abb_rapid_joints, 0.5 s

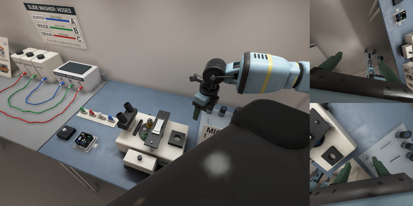R joints 94 83 -96 116 -96 79 21, 352 -436 186, 0 1 -100, 22 -98 -1, 64. L joints 113 68 -76 121 108 -109 56, 348 326 406, 0 -1 -100, 0 -100 1, 110. Torso joints 503. Base. Head -32 44. Camera 102 -43 652, 61 -38 -69, -53 -85 0
T_ROB_R: MoveAbsJ [94.1,83.5,-95.6,116.2,-95.8,78.6,20.8], vmax, fine, tool0;
T_ROB_R: g_MoveTo 63.7;
T_ROB_L: MoveAbsJ [113.0,68.0,-75.8,120.5,107.6,-108.8,55.9], vmax, fine, tool0;
T_ROB_L: g_MoveTo 110.0;
Set_torso [503.4];
Set_base [0.0,0.0,0.0];
Set_head [-32.0,44.0];

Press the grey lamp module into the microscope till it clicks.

T_ROB_R: MoveAbsJ [89.1,91.2,-94.1,96.7,-91.2,73.9,-8.1], vmax, fine, tool0;
Set_base [-0.2,0.1,0.0];
Set_head [-32.2,44.1];
